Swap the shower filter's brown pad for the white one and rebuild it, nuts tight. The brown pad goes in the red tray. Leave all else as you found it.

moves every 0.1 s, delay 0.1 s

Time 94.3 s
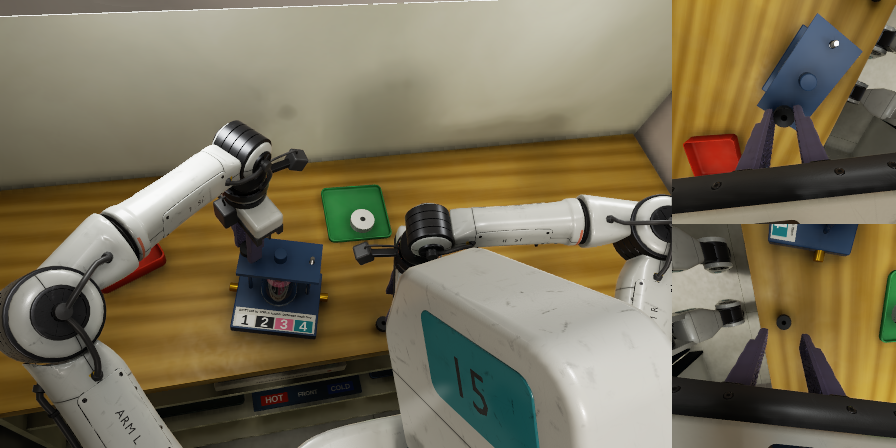C558 R548719345500600500507500600045e622639342 L483701360500600500563500422027e444622296

hold
hold
L500497500500503500500
L500492500500507500500
L500487499500511500500
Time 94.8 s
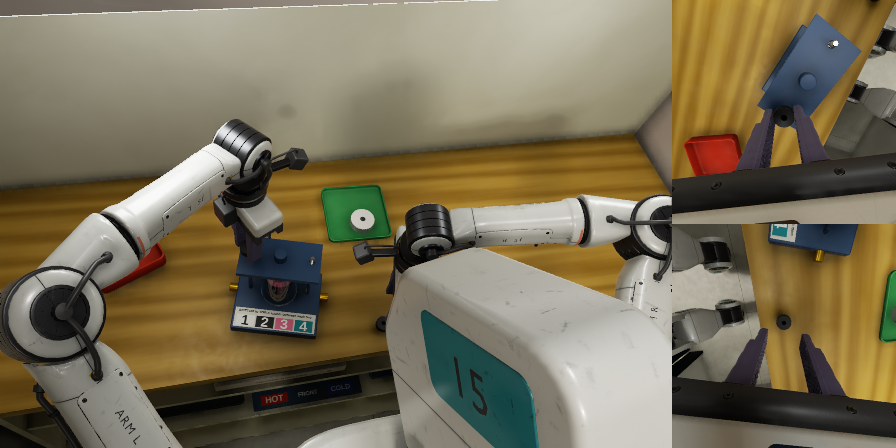C558 R548719345500600500507500600045e622639342 L483700360500600500560500420027e444622296

L498485498500514500500
L492489490500514500500
L484493481500513500500e485497481
L475497470500513500500
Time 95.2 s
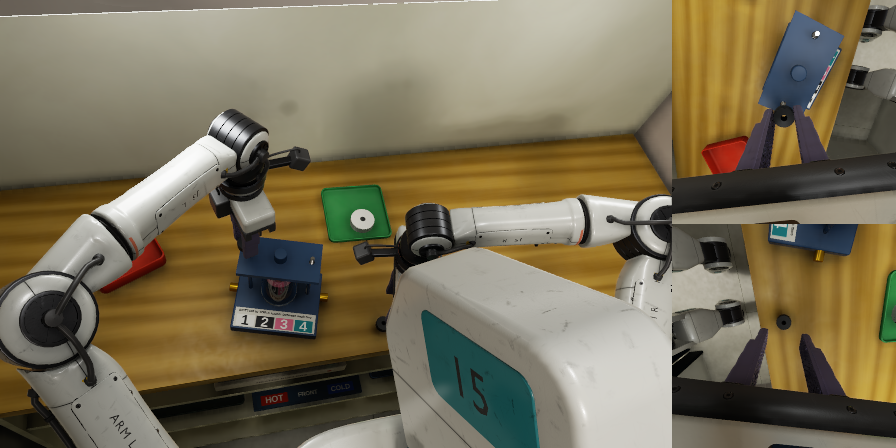C558 R549719345500600500507500600045e622639342 L481694357500600501543500410027e440621292

R500498500 L469499462499513500500
R500491500 L466500459499514500500
R499482500 L467502459499515500500
R497472500 L469508461499516501500e468525465
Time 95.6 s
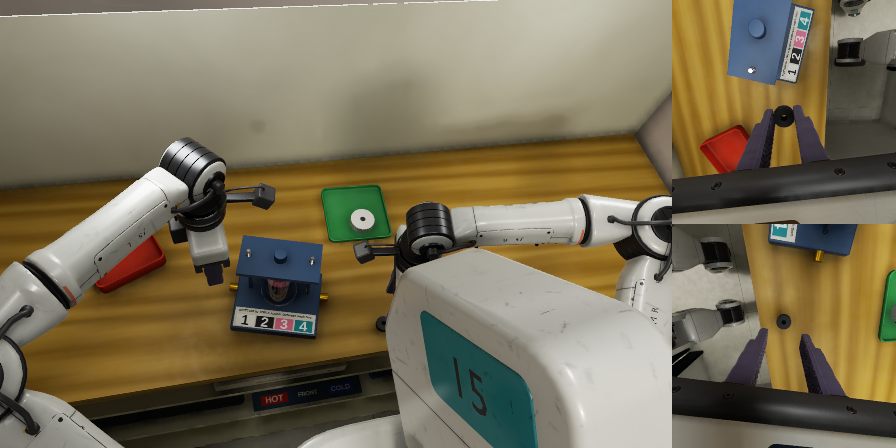C558 R548716345500600500507500600045e623638341 L467694341501600501524501403027e425625275

R494465501 L472514466499517501500e472530469
R485465504 L478523475499518501500e480526476
R476469506500500500540 L486531483499518500500
R465478509500500500540 L493538491499519500500
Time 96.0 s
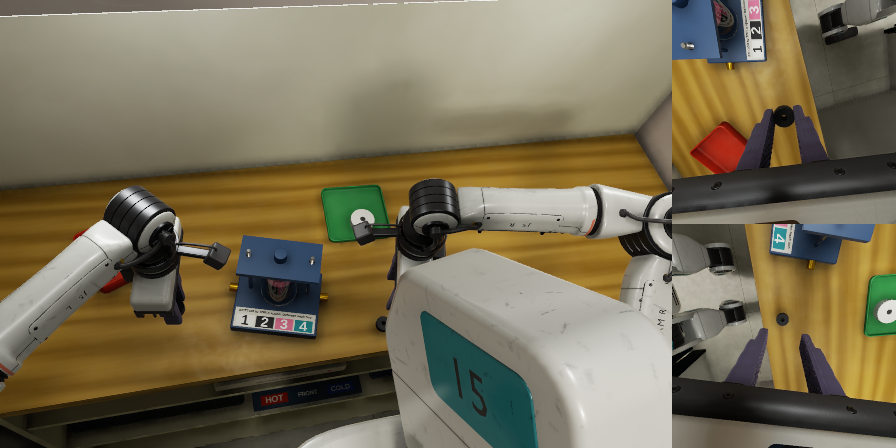C558 R544702346500600500507500600045e617632340 L456702329500600500497500400027e415637264

R457488511500500500540 L497543497500519500500e491524500
R453495512500500500540 L499545499500518500500
R451499512500500500540 L500545500500518500500
R451501512500500501520 L500544500501518500500
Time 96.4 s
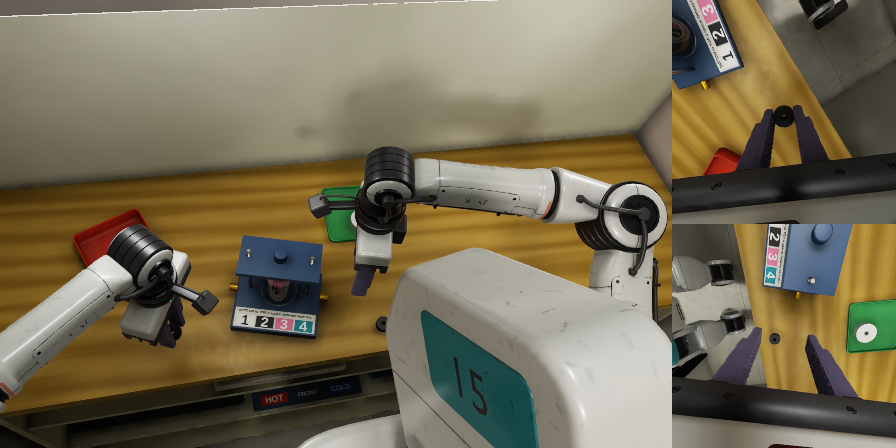C558 R525697352501600499507500600083e596632341 L455721327500600499470499405027e413646266

R452501512501500501500 L500543500501517500500e496522505
R454500511 L500536500501514500500e497518504
R458501511 L500527500500511500500
R468501509 L500518500500506500500
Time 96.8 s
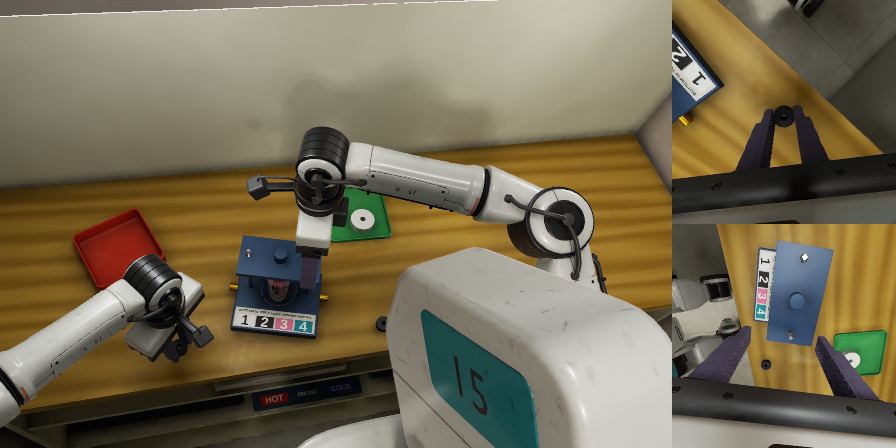C558 R505697357501600499507501600093e574636337 L455738327500600500448500415027e412652268

R479501506 L500513500500502500500
R489501504 L500507500
hold
hold
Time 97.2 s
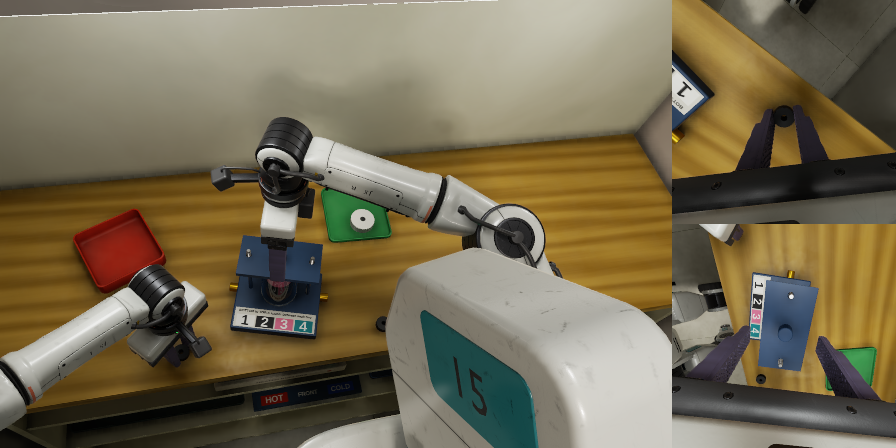C558 R497697359500600500507500600093e567638334 L455742327500600500445500417027e412654269

hold
R500510500 L500500500500500500518
R500520500
R500523501
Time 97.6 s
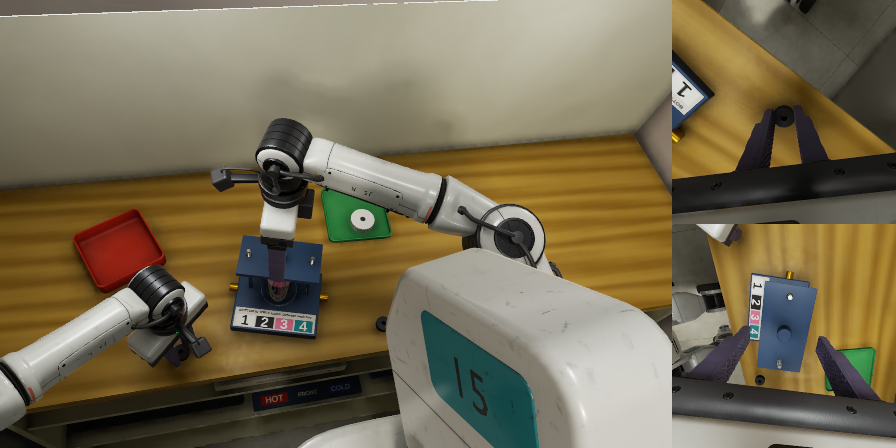C558 R497700359500600500507500600093e568639335 L455742327500600500445500417027e412654269

R500519501
R500511500
hold
hold
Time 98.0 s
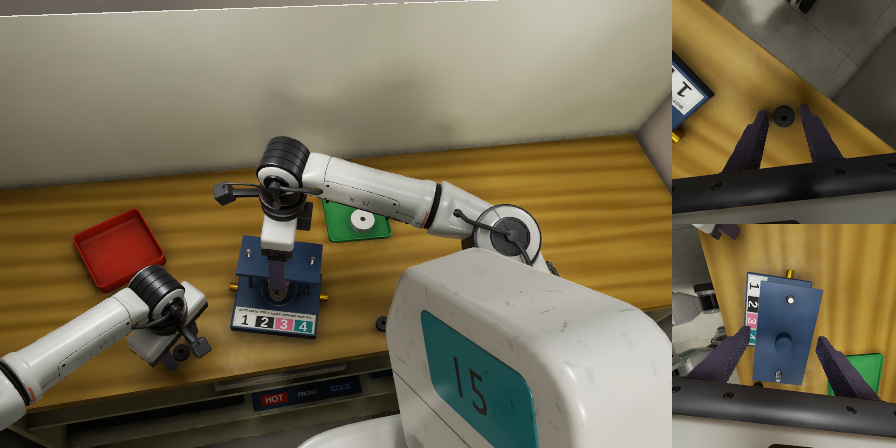C558 R497707359500600500507500600093e569642336 L455742327500600500445500417045e412654269

R499500500500500500496
hold
hold
hold
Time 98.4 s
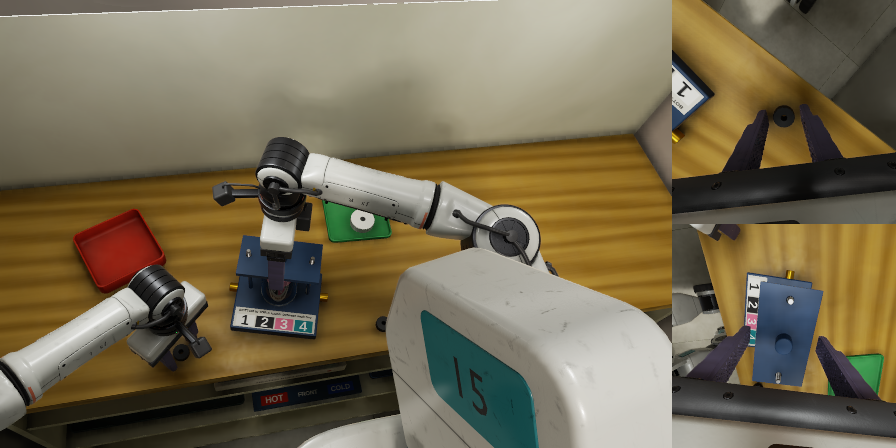C558 R497707359500600500507500600089e568642336 L455742327500600500445500417045e412654269

R500500500500500500496
hold
R500500500500500500496
hold
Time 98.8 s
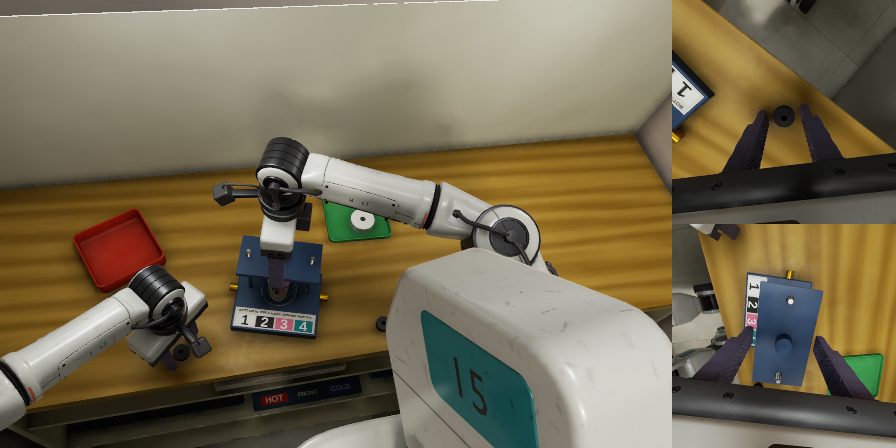C558 R497707359500600500507500600081e568642336 L455742327500600500445500417045e412654269

R500500500500500500496
hold
R500500500500500500496
hold
L500499500
L500493500
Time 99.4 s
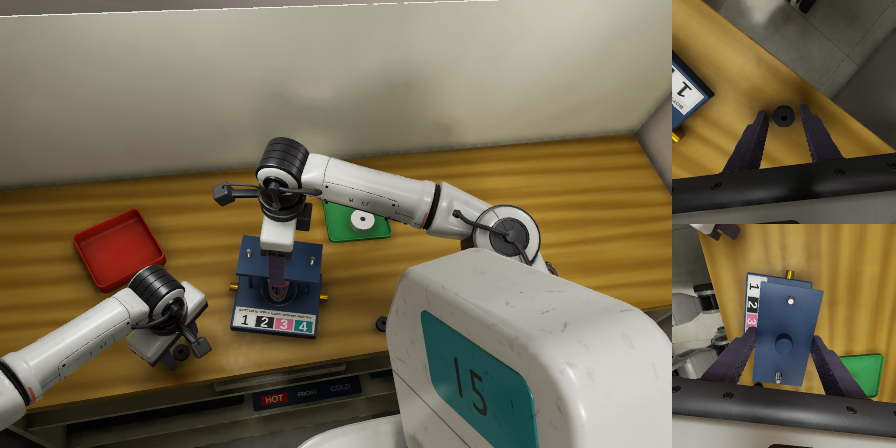C558 R497707359500600500507500600076e568642336 L455742327500600500445500417045e412653269

R500500500500500500496 L500484500
L500474500
L500466500
L500463500
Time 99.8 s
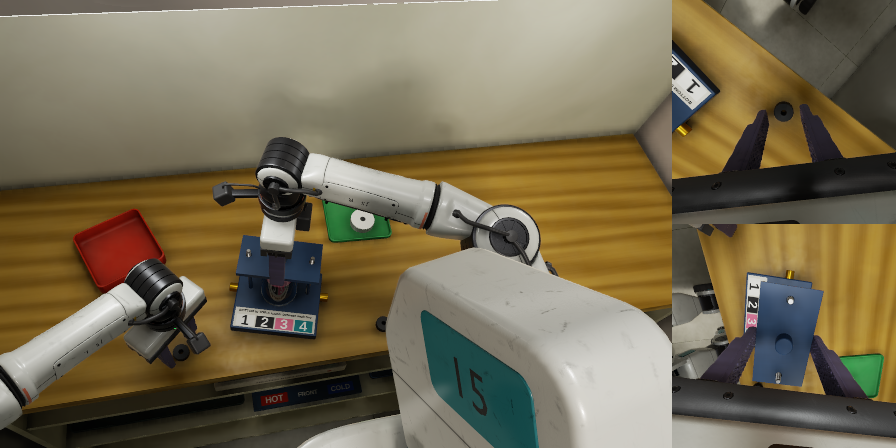C558 R497707359500600500507500600076e568642336 L455734327500600500445500417045e412651267

L500465500
L500473500e502488497
L500481500e502491499
L500490500
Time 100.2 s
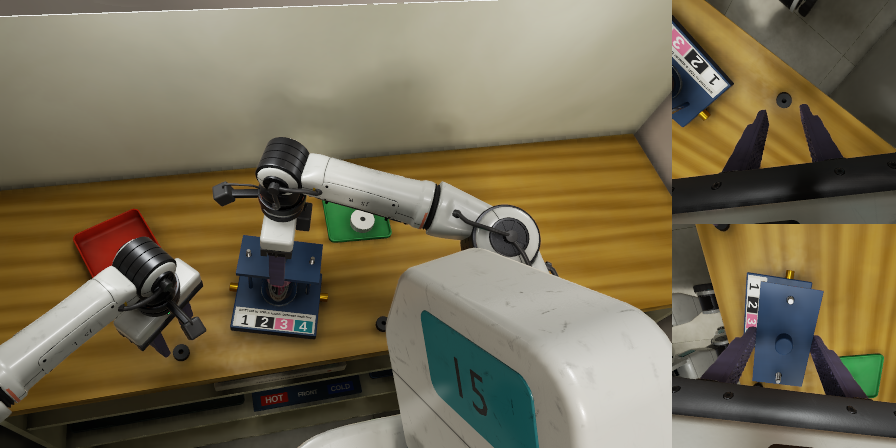C558 R497707359500600500507500600076e568642336 L455720327500600500445500417045e412647265

hold
hold
R500490500
R501480500
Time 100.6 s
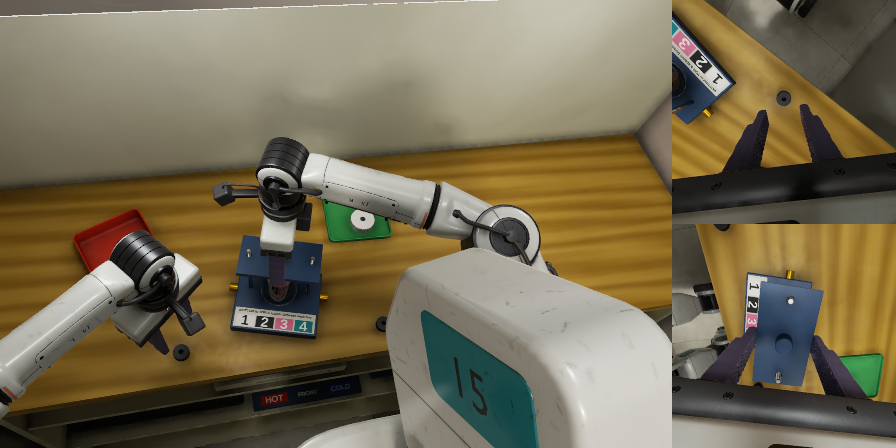C558 R497706359500600500507500600076e568641336 L455718327500600500445500417045e412647265

R503473500
R508473500
R520481501
R531491502e534487511
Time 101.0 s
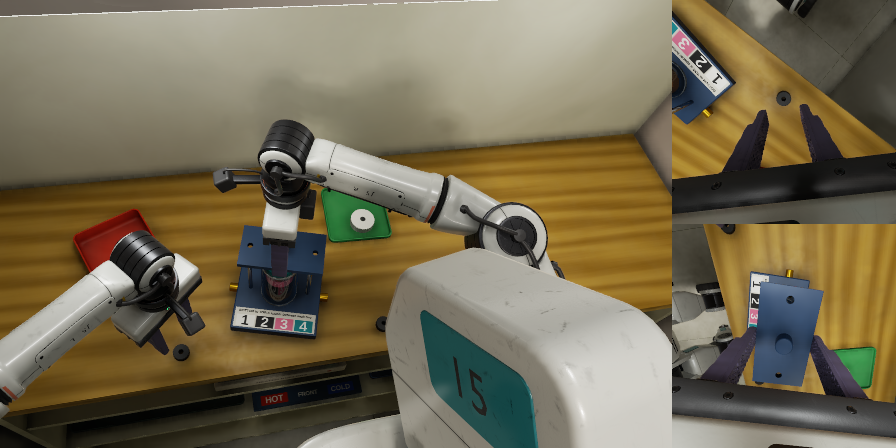C558 R499695359500600500507500600076e572636336 L455719327500600500445500417045e412647265

R542497503e545488513
R549499503
R552500503
R552499503
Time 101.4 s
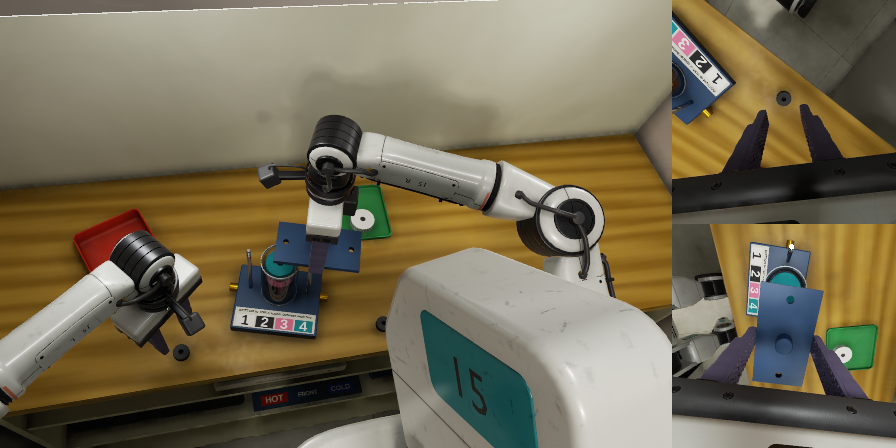C558 R518694360500600501507499600076e594632341 L455719327500600500445500417045e412647265

R553499503
R553499503 L500499500
R553501504 L500491500
R552503504e547503494 L500482501
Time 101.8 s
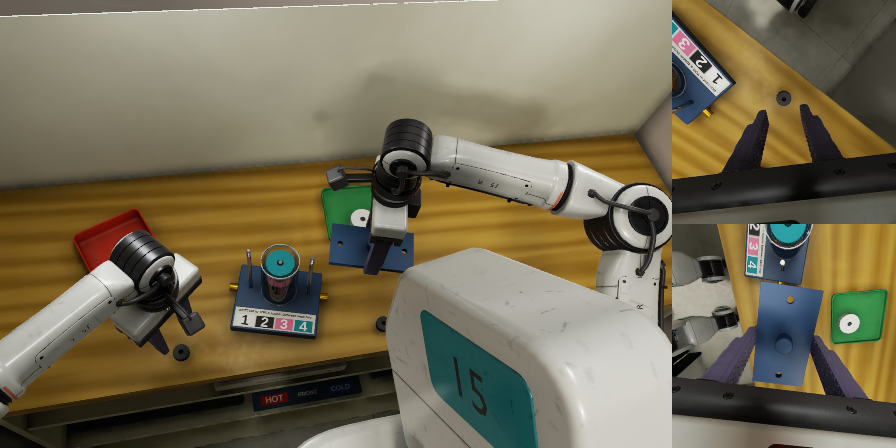C558 R541694361499600501507499600076e617632340 L455718327500600500445500417045e412647265

R551508503e546505491 L502472502500499500500
R549514503e543511491 L506466504500498500500
R545523503e540516491 L513466510500496500500
R542530502e536518491 L520469516500493500540
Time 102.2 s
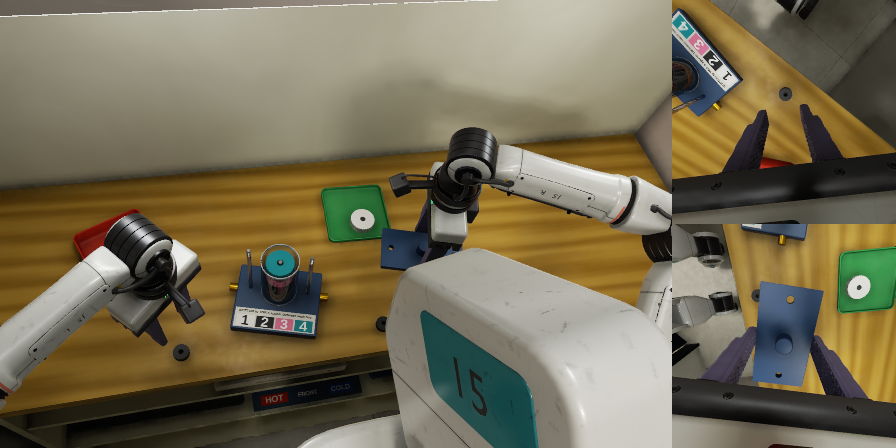C558 R563699362500600501507499600076e636637336 L456705328500600500447500415045e415641267

R539534503e534520490 L528478522500490500500
R537536502e530520489 L534488527500488500500
R533540502e526520489 L538496530500487500500
R527543502 L539499531500486499500
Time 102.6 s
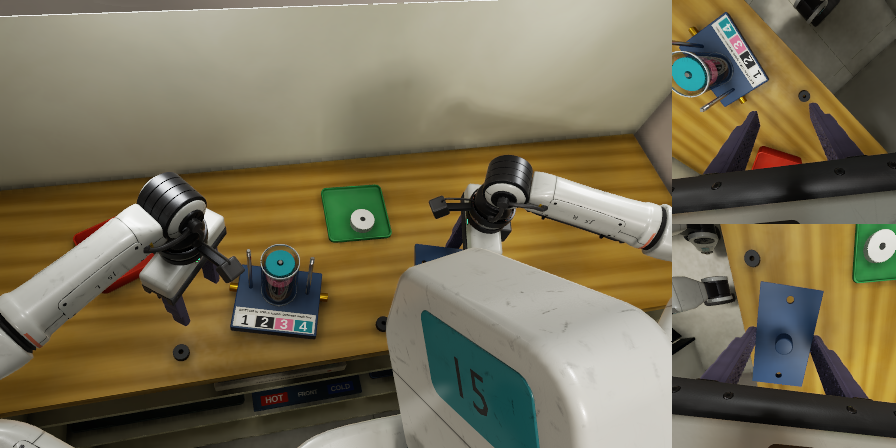C558 R580715362500600500507500600076e650646331 L470697338500600500460500408085e425632282

R519545501 L539500531500486499500
R511545500 L538500531500486500500
R505538500500500500500 L536500529501487500500
R501530500 L533500526501489500500
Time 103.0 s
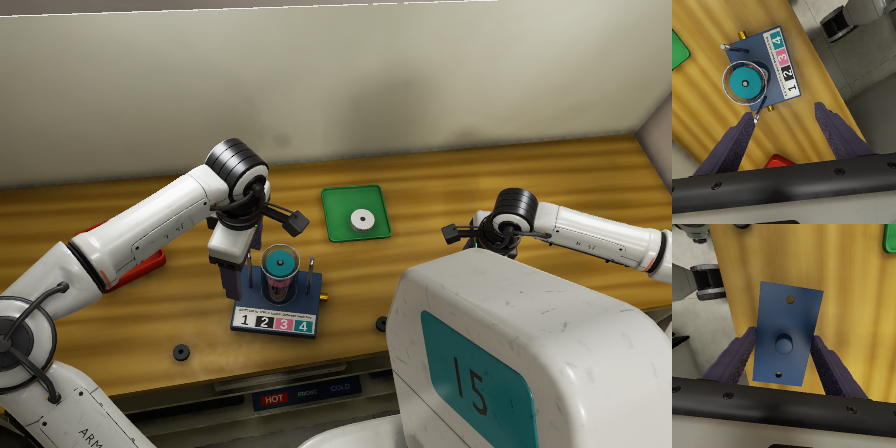C558 R587735362500600500507500600076e653654330 L487697351500600499481499402085e439628297

R500520500 L525500520501491499500
R500513500 L517500514501494499500e517496511
R499506500 L508500507
hold
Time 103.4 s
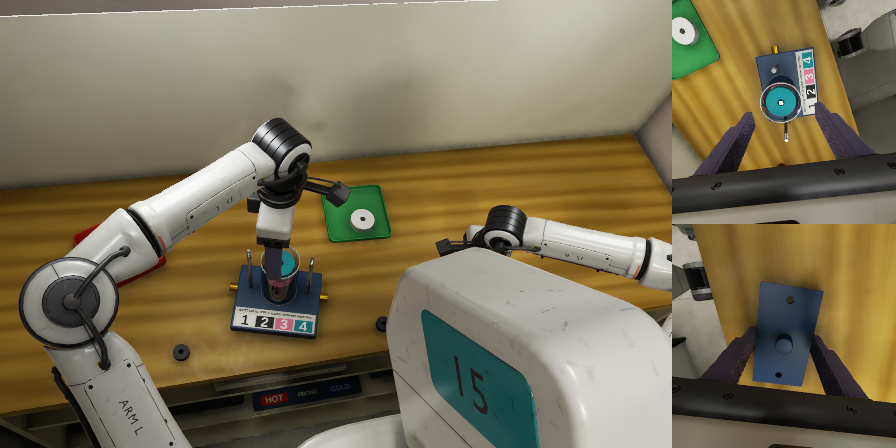C558 R587743362500600500507500600076e653657331 L497697359500600500492500400085e447627303

hold
L499500500500500500500
hold
R500500500500500500517 L500502500
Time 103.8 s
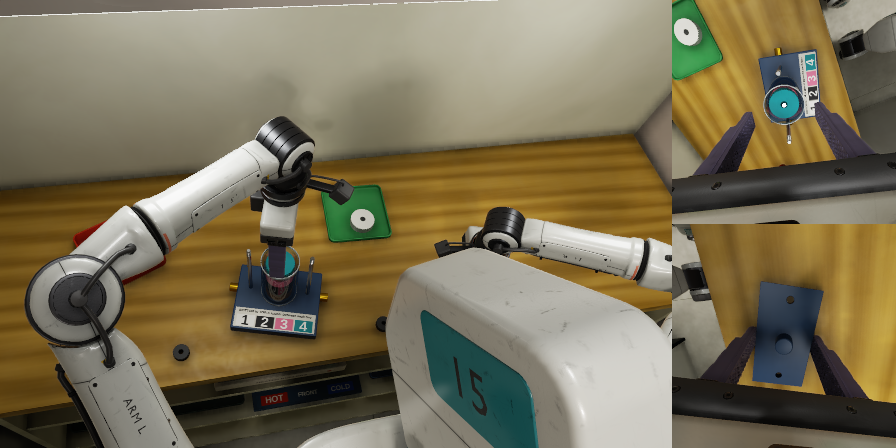C558 R587743362500600500507500600076e653657331 L497697359500600500493500400085e447627303

L500510500
L500521499
L500533499
L500541500
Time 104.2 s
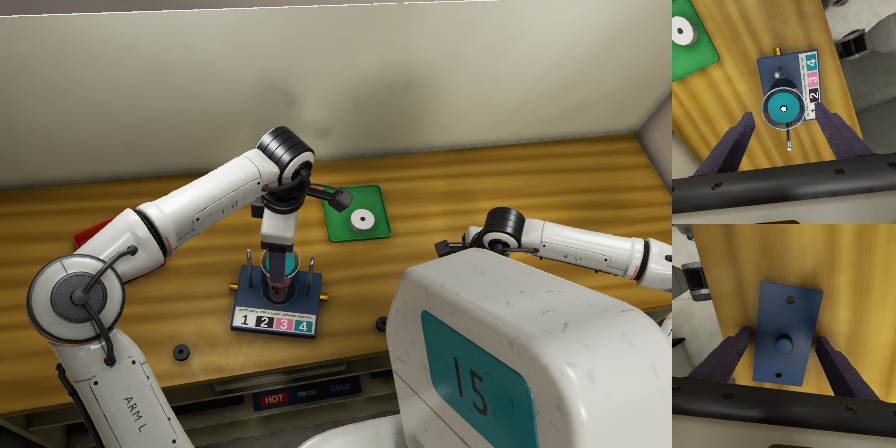C558 R587743362500600500507500600093e653657331 L497706359500600500492500400085e446630304

L500543500
R501499500 L500541500
R501492500 L500532500
R500483500 L500522500501500500497
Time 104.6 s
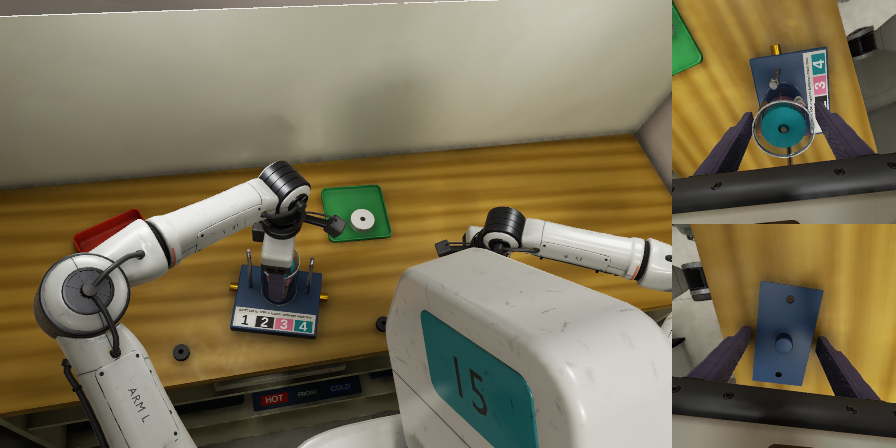C558 R587742362500600500507500600093e653657331 L497723359500600500492500400085e445637307

R500473500e501488497 L500511500
R500466500e501484496
R500464500
R500466500
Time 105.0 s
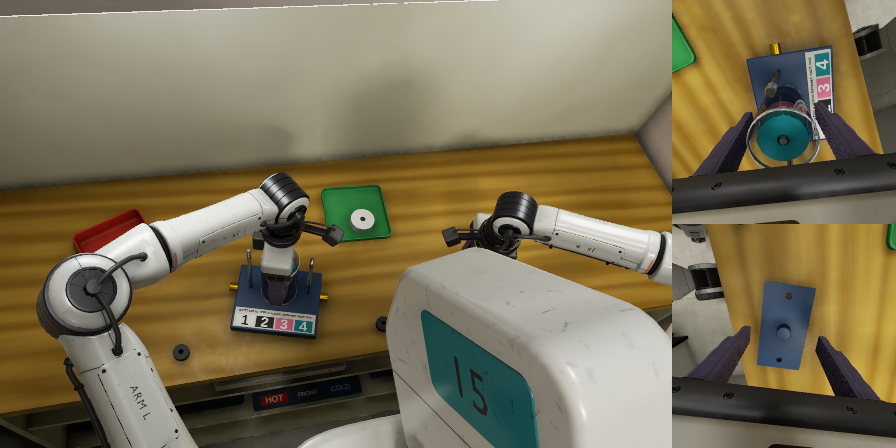C558 R587728362500600500507500600093e654651329 L497726359500600500493500400082e445638308

R500473500 L500499500500500500497
R500481500
R500490500 L500500500500500500497
hold
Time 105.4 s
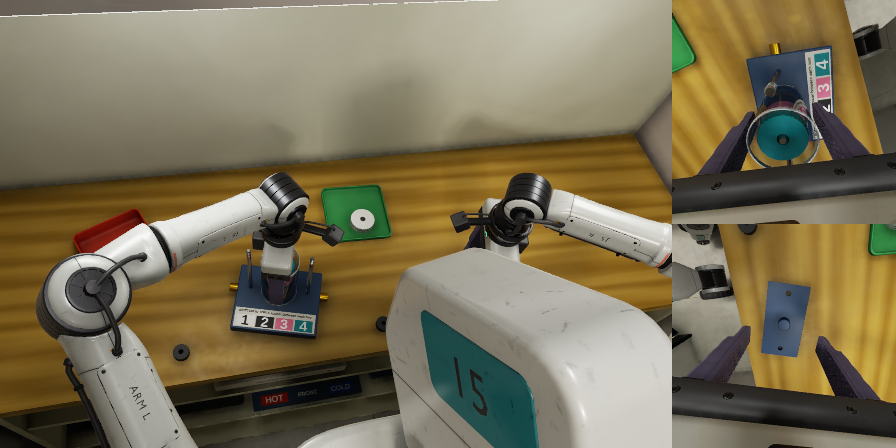C558 R587719362500600500507500600093e654648328 L497725359500600500493500400076e445638308

L500500500500500500497
hold
L500500500500500500497
hold
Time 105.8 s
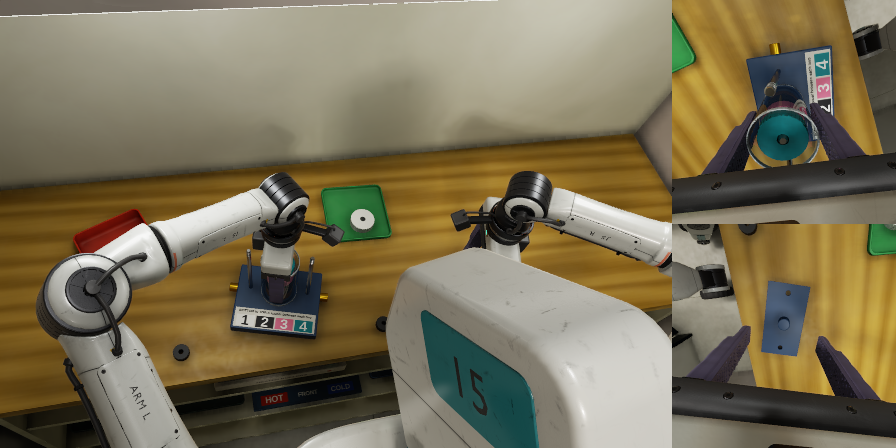C558 R587719362500600500507500600093e654648328 L497726359500600500493500400070e445638308

L500500500500500500497
hold
L500500500500500500497
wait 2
L500490500
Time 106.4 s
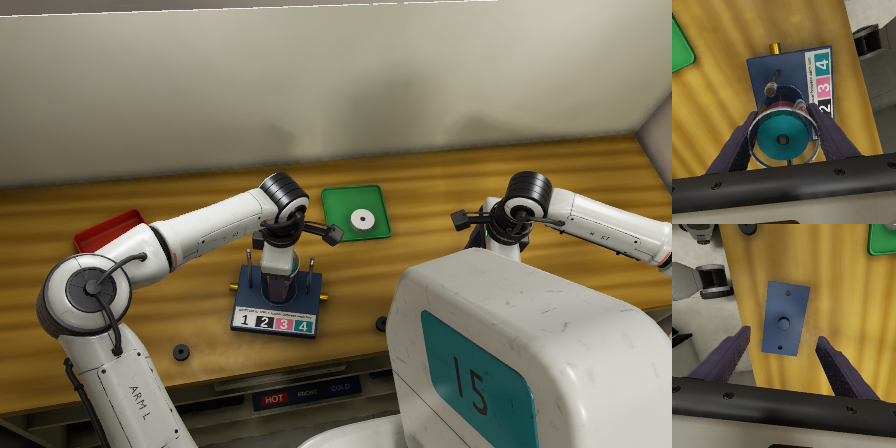C558 R587719362500600500507500600093e654648328 L497726359500600500493500400069e445638308

L500479500
L500467501
L500459500
L500455500
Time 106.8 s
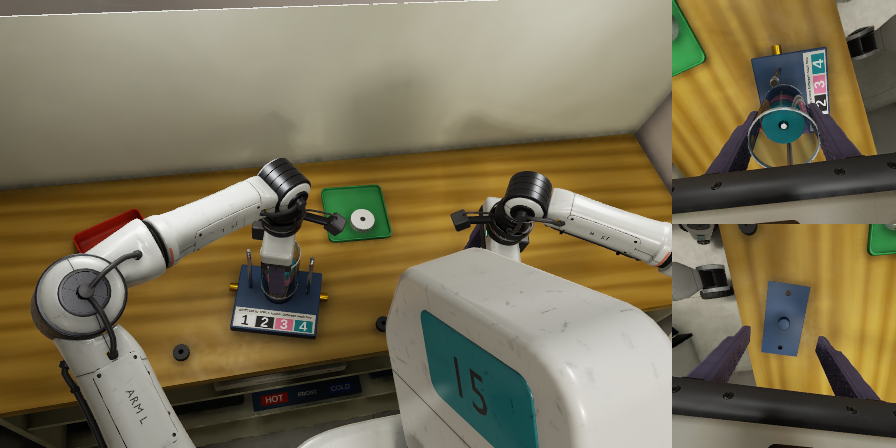C558 R587719362500600500507500600093e654648328 L497713359500600501493501400069e445633305

R500498500 L500454500
R500491500 L500455500
R499481500 L499456500
R497470500 L493463498e503485491
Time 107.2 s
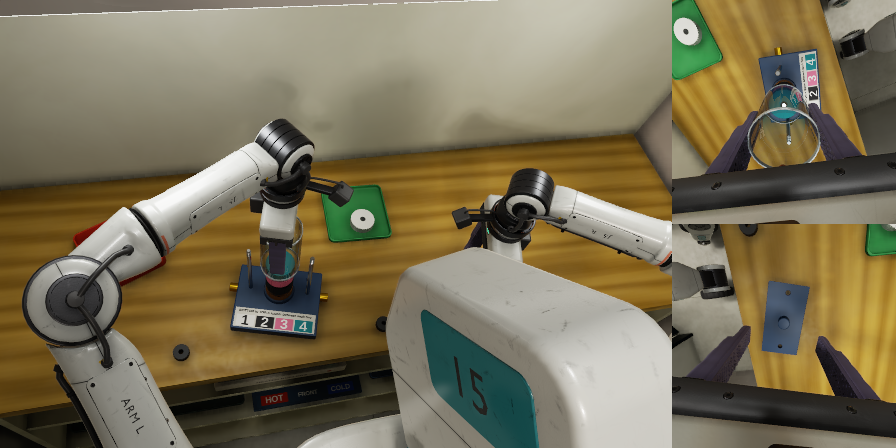C558 R587715362500600500507500600093e654647328 L497693359500600501493501400069e447626302

R493464500 L484472495
R483464499e484480505 L471484492
R472469498500500500497 L460494490
R461478498 L452499488
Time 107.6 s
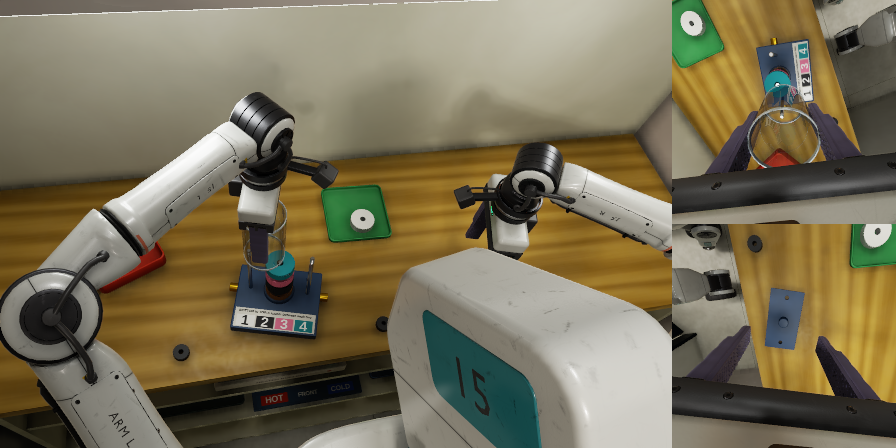C558 R580700362500600500507500600093e648639330 L485685356500600501493501400069e441624295

R454488498 L450500487
R450496497 L449501486
R448500497500500500497e456490514 L449503486
R448500497e454491512 L451510487
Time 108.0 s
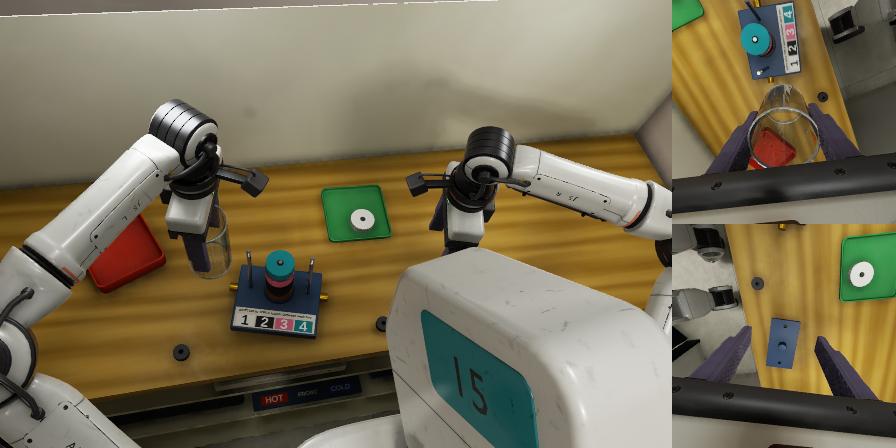C558 R559697361501600500507500600087e629634338 L463685351501600501493501400069e428629284

R448500497500500501497e454493509 L456520488
R448501497 L464532490
R448500497500500501497 L472542493
R448500497 L479547495e488519491
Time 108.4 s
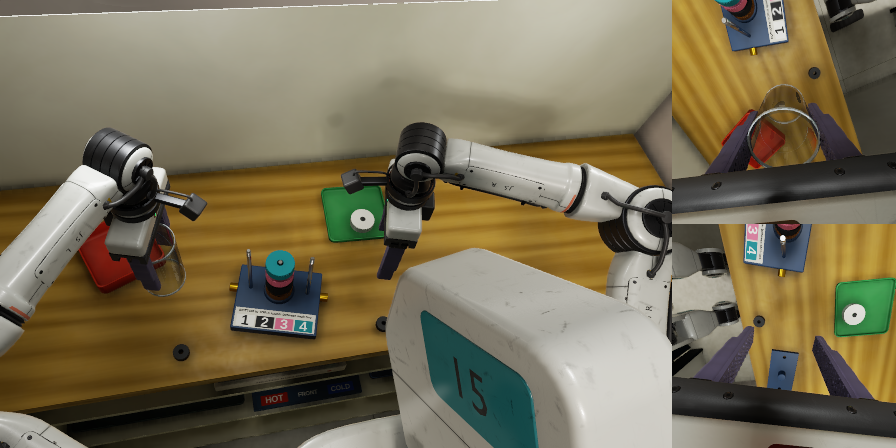C558 R536697361500600499507501600081e608632341 L446699347500600501493501400069e419637277

R448500497501500501497 L484549496e491516494
R449500497 L490550497
R449500497501500500497 L493549498
R451501497 L497541499
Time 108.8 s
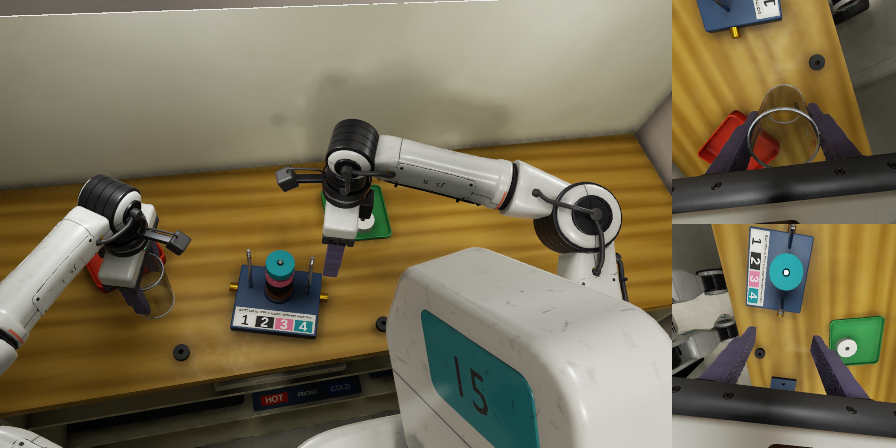C558 R513697360501600500508500600075e585634340 L441720346500600500492500400069e416645275

R456500498500500501497 L499531500
R466499498 L500521500
R477500499501500501497 L501513500
R488500500 L501506500
